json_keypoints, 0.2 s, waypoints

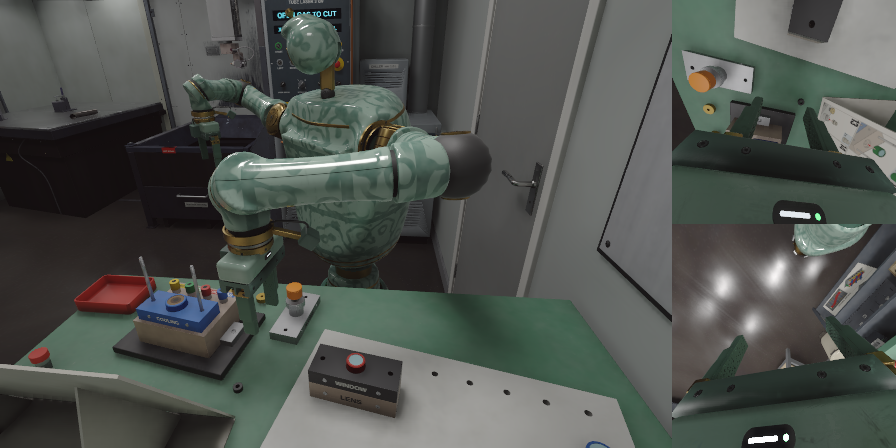R 294 -361 186, 0 0 -100, 0 100 0, 110. L 488 355 130, -1 0 -100, 82 58 -1, 58. Base. Camera 659 779 497, -54 -72 -44, -79 61 -2
{"right": {"points": [293.8, -361.2, 305.6, 293.8, -426.4, 185.7, 293.6, -296.4, 185.4]}, "left": {"points": [489.2, 354.7, 249.9, 519.7, 377.0, 129.6, 456.1, 332.1, 130.3]}, "base": [0.0, 0.0, 0.000]}

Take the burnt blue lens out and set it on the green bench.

{"right": {"points": [293.8, -361.8, 305.6, 294.0, -426.9, 185.7, 293.8, -296.9, 185.6]}, "left": {"points": [571.8, 211.3, 257.1, 601.9, 232.2, 137.0, 541.0, 190.2, 137.3]}, "base": [0.1, 0.0, -0.001]}
